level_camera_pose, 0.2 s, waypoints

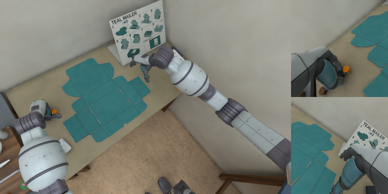R 100 811 530, 6 100 -7, -63 9 77, 119, tips 21 -14 152, 30 130 154, 6 130 155. L -390 922 273, 0 100 -1, 50 -1 -87, 20, tips 21 -36 153, 30 -80 155, 6 -74 154. Base. Camera 950, 15 90 41, 99 -16 0
R525703382506600493437509577119t500500500i500500500m500500500 L403731318500600499550499413020t500500500i500500500m500500500 B500500500

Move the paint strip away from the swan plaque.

L402730318500600499550499413031t500506500i500494500m500491500
